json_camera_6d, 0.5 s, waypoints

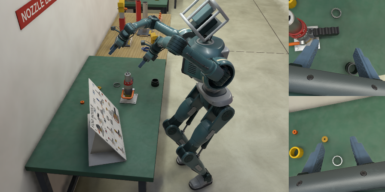R -225 -307 1858, -64 60 49, 5 -60 80, 52. L -10 -215 1787, -52 51 68, 41 -55 73, 70. Base. Camera 1114, -1 -80 -59
{"right": {"position": [-0.225, -0.307, 1.858], "rotation": [-0.771, -0.531, -0.352, 0.050, -0.601, 0.798], "gripper": 0.052}, "left": {"position": [-0.010, -0.215, 1.787], "rotation": [-0.746, -0.662, -0.075, 0.410, -0.546, 0.731], "gripper": 0.070}, "base": [0.000, 0.000, 0.000]}

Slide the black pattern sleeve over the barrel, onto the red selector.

{"right": {"position": [-0.225, -0.306, 1.858], "rotation": [-0.771, -0.531, -0.352, 0.050, -0.601, 0.798], "gripper": 0.052}, "left": {"position": [0.083, -0.143, 1.940], "rotation": [-0.397, -0.904, 0.157, 0.866, -0.313, 0.390], "gripper": 0.070}, "base": [0.000, 0.000, 0.000]}
